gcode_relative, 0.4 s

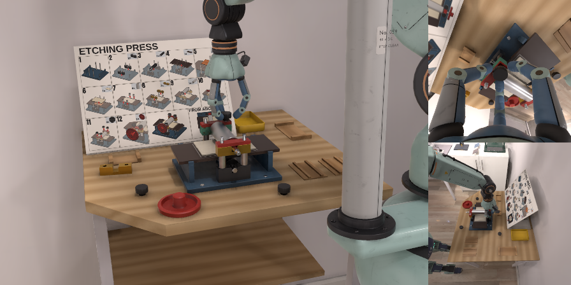R 500 212 125, 0 0 -100, -99 -12 0, 31, tips 0 -23 145, 24 11 147, -18 11 145. Base. Camera -558 561 482, 89 -27 -36, -30 -95 -2

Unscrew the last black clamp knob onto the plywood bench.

G91 G1 X0.0 Y0.1 Z3.4 A0.0 B0.0 C-50.0 S36.8
M100 (thumb) 0.0 -2.6 0.8
M100 (index) -0.2 2.1 0.1
M100 (middle) -4.0 2.1 1.1
